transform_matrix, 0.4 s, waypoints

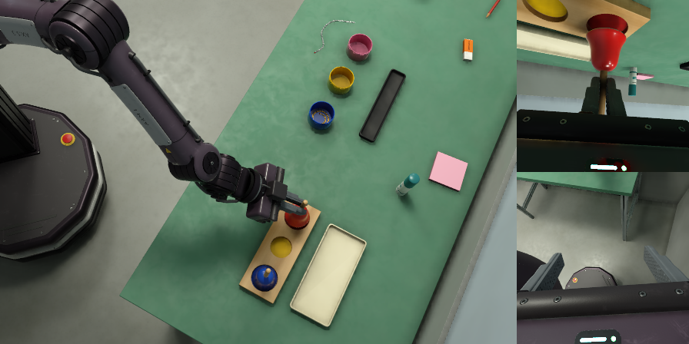R 302 -18 1189, 19 65 -73, 91 -39 -12, 110. L 505 740 900, 35 74 -58, -90 43 0, 8. Camera 750 502 1989, -30 15 -94, 28 96 6
right matrix: 0.361 0.914 0.186 0.302 0.648 -0.389 0.654 -0.018 0.670 -0.115 -0.733 1.189; gripper: 0.110
left matrix: -0.250 -0.903 0.349 0.505 -0.524 0.430 0.736 0.740 -0.814 0.001 -0.580 0.900; gripper: 0.008

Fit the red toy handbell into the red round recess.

right matrix: 0.360 0.914 0.187 0.303 0.648 -0.389 0.655 -0.017 0.671 -0.115 -0.732 1.189
left matrix: -0.243 -0.903 0.354 0.504 -0.508 0.429 0.747 0.740 -0.827 0.002 -0.563 0.897; gripper: 0.000
